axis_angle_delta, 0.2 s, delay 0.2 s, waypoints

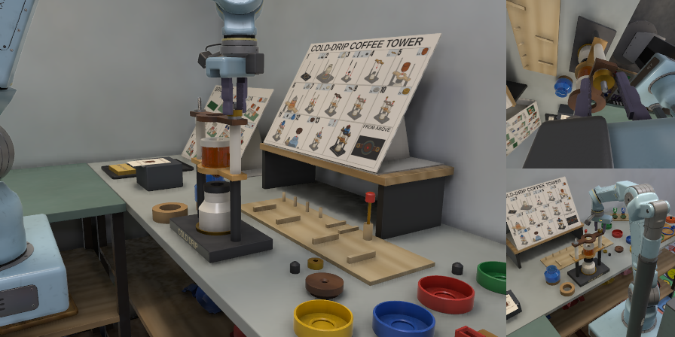R 503 -97 1081, 0 0 -100, -86 -51 0, 34. Camera 115 -840 1146, 48 85 -21, 87 -49 0

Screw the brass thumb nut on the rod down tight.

position: -1.1 0.9 0.0; rotation: -0.01 0.00 1.00 49.0
